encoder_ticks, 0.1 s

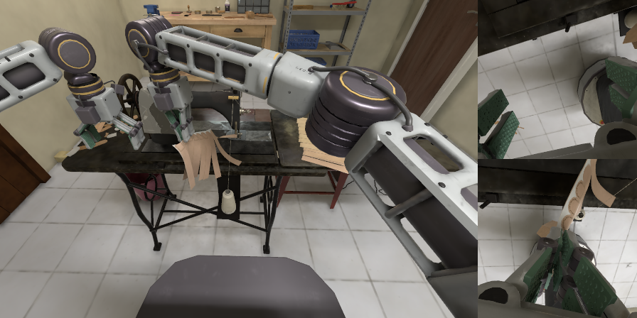R joints 101 -11 -87 53 -84 104 -101, 565 166 926, -3 -12 -99, -23 -96 12, 3. L joints 95 68 -81 107 96 -103 40, 526 347 912, 0 0 -100, 0 -100 0, 112. Torso joints 163. Camera 109 5 1254, 73 2 -68, 2 -100 0
3196,1918,1062,2653,1094,3233,895,3,3131,2817,1126,3262,3138,882,2503,112,163

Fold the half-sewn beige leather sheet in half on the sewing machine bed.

3198,1923,1065,2663,1097,3235,900,5,3131,2817,1126,3263,3138,882,2503,112,163
